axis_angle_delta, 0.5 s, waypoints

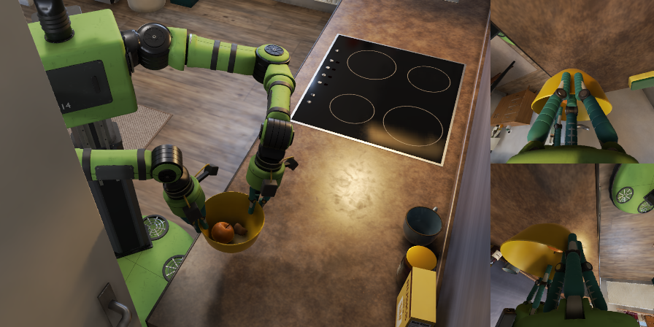R 469 195 135, 8 22 -97, -44 -87 -24, 7. L 466 336 133, 8 -24 -97, 70 71 -12, 8. Camera 1130 57 1095, -63 24 -74, 36 93 0

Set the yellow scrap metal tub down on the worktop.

right position: 0.0 0.0 0.0; gripper: 4.4
left position: 0.0 0.2 0.0; rotation: 0.18 0.10 0.98 0.7; gripper: 0.0
